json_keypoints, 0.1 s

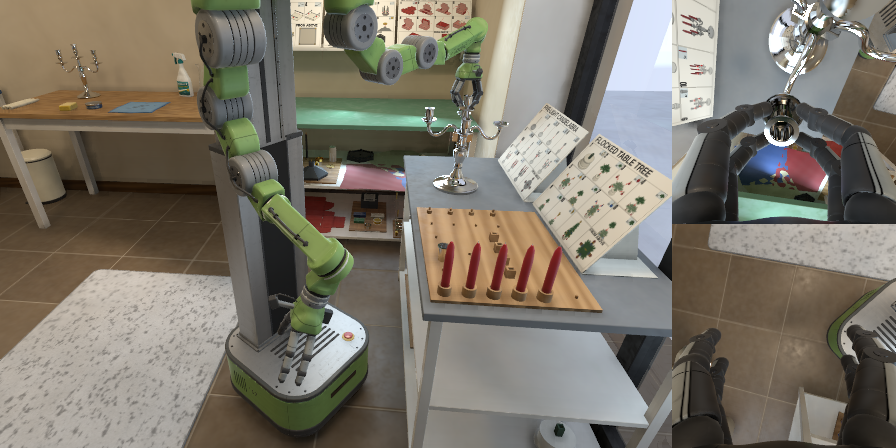R 341 -328 675, -20 -34 -92, -75 66 -8, 126, tips 18 -74 147, 18 74 147, -18 74 147, -18 -74 147. L 187 779 1012, 3 -5 -100, -68 -74 2, 24, tips 18 20 147, 18 -20 147, -18 -20 146, -18 20 147. Base. Camera 850 -750 1379, -57 66 -49, 76 65 -1
{"right": {"points": [365.5, -287.1, 785.5, 396.0, -376.1, 681.2, 286.3, -280.4, 669.7], "thumb": [18.4, -73.9, 146.7], "index": [18.4, 73.8, 146.7], "middle": [-18.4, 73.7, 146.7], "ring": [-18.4, -73.7, 146.7]}, "left": {"points": [184.2, 784.6, 1131.9, 172.5, 762.9, 1012.5, 202.2, 795.4, 1011.8], "thumb": [18.3, 19.7, 146.8], "index": [18.4, -20.3, 146.8], "middle": [-18.4, -20.3, 146.4], "ring": [-18.4, 20.3, 146.6]}, "base": [0.0, 0.0, 0.000]}

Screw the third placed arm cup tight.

{"right": {"points": [365.5, -287.4, 785.6, 396.0, -376.3, 681.1, 286.2, -280.5, 669.8], "thumb": [18.4, -73.8, 146.7], "index": [18.4, 73.6, 146.7], "middle": [-18.4, 73.6, 146.7], "ring": [-18.4, -73.6, 146.7]}, "left": {"points": [185.5, 784.6, 1132.8, 183.0, 757.8, 1013.8, 193.6, 800.2, 1012.1], "index": [18.4, -20.0, 146.7], "middle": [-18.4, -20.0, 146.3], "ring": [-18.4, 20.0, 146.5]}, "base": [-0.1, 0.1, 0.000]}
